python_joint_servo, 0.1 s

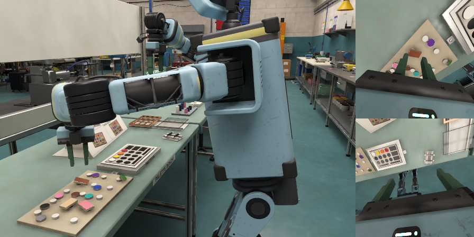R joints 109 40 -66 110 -74 115 -105, 389 -187 357, 0 0 -100, 0 -100 0, 110. L joints 94 46 -94 95 84 -81 -9, 489 259 88, 0 0 -100, -85 -53 0, 34. Torso joints 500. Base. Camera -89 964 467, 30 -92 -26, -95 -31 0
right.servo_j([1.900, 0.699, -1.147, 1.922, -1.292, 2.005, -1.837])
right.gripper.move(0.110)
left.servo_j([1.644, 0.804, -1.641, 1.656, 1.467, -1.411, -0.149])
left.gripper.move(0.034)
torso.move(0.500)
base.move(0.000, 0.000, 0.000)

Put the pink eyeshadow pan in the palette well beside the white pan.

left.servo_j([1.620, 0.896, -1.629, 1.600, 1.470, -1.399, -0.315])
